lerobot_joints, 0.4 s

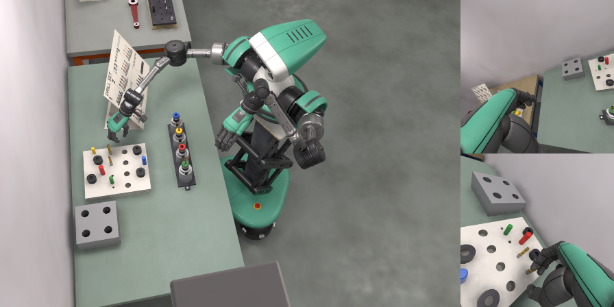R joints 78 53 -71 79 -117 62 -150, 634 -325 158, -1 0 -100, 100 -5 -1, 23, tips 15 28 124, 24 66 125, 6 66 125, -10 41 66, -22 39 59. L joints 119 37 -57 92 81 -115 50, 438 153 539, 0 0 -100, -100 0 0, 96, tips 15 12 123, 21 -106 124, 4 -106 125, -13 -107 122, -28 -104 102. Torso joints 313. Base. Camera 1097 729 1834, -40 -34 -85, -74 67 8
{"right_j1.pos": 78.5, "right_j2.pos": 53.5, "right_j3.pos": -71.4, "right_j4.pos": 79.0, "right_j5.pos": -117.3, "right_j6.pos": 62.4, "right_j7.pos": -149.7, "right_grip.pos": 24, "right_thumb_x.pos": 14.7, "right_thumb_y.pos": 27.6, "right_thumb_z.pos": 124.1, "right_index_x.pos": 23.9, "right_index_y.pos": 65.7, "right_index_z.pos": 125.1, "right_middle_x.pos": 5.9, "right_middle_y.pos": 65.8, "right_middle_z.pos": 125.3, "right_ring_x.pos": -10.2, "right_ring_y.pos": 40.5, "right_ring_z.pos": 66.0, "right_little_x.pos": -21.7, "right_little_y.pos": 38.9, "right_little_z.pos": 59.4, "left_j1.pos": 118.8, "left_j2.pos": 37.2, "left_j3.pos": -57.3, "left_j4.pos": 91.9, "left_j5.pos": 80.6, "left_j6.pos": -115.5, "left_j7.pos": 49.9, "left_grip.pos": 100, "left_thumb_x.pos": 15.0, "left_thumb_y.pos": 12.0, "left_thumb_z.pos": 123.1, "left_index_x.pos": 21.1, "left_index_y.pos": -105.7, "left_index_z.pos": 124.2, "left_middle_x.pos": 4.0, "left_middle_y.pos": -106.2, "left_middle_z.pos": 125.3, "left_ring_x.pos": -12.5, "left_ring_y.pos": -106.9, "left_ring_z.pos": 121.5, "left_little_x.pos": -28.1, "left_little_y.pos": -104.4, "left_little_z.pos": 102.2, "t1.pos": 313.1, "forward.pos": 0.0, "left.pos": 0.0, "turn_left.pos": 0.0}

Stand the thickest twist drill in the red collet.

{"right_j1.pos": 80.3, "right_j2.pos": 42.7, "right_j3.pos": -71.9, "right_j4.pos": 57.8, "right_j5.pos": -119.0, "right_j6.pos": 58.6, "right_j7.pos": -153.7, "right_grip.pos": 24, "right_thumb_x.pos": 14.8, "right_thumb_y.pos": 27.5, "right_thumb_z.pos": 124.1, "right_index_x.pos": 23.8, "right_index_y.pos": 65.7, "right_index_z.pos": 125.0, "right_middle_x.pos": 5.9, "right_middle_y.pos": 65.8, "right_middle_z.pos": 125.3, "right_ring_x.pos": -10.2, "right_ring_y.pos": 40.6, "right_ring_z.pos": 66.2, "right_little_x.pos": -21.4, "right_little_y.pos": 38.8, "right_little_z.pos": 59.4, "left_j1.pos": 118.8, "left_j2.pos": 37.2, "left_j3.pos": -57.3, "left_j4.pos": 91.9, "left_j5.pos": 80.7, "left_j6.pos": -115.5, "left_j7.pos": 50.0, "left_grip.pos": 100, "left_thumb_x.pos": 15.0, "left_thumb_y.pos": 12.0, "left_thumb_z.pos": 123.1, "left_index_x.pos": 21.1, "left_index_y.pos": -105.7, "left_index_z.pos": 124.2, "left_middle_x.pos": 4.0, "left_middle_y.pos": -106.2, "left_middle_z.pos": 125.3, "left_ring_x.pos": -12.5, "left_ring_y.pos": -106.9, "left_ring_z.pos": 121.5, "left_little_x.pos": -28.1, "left_little_y.pos": -104.4, "left_little_z.pos": 102.2, "t1.pos": 313.1, "forward.pos": 0.1, "left.pos": 0.1, "turn_left.pos": 0.0}
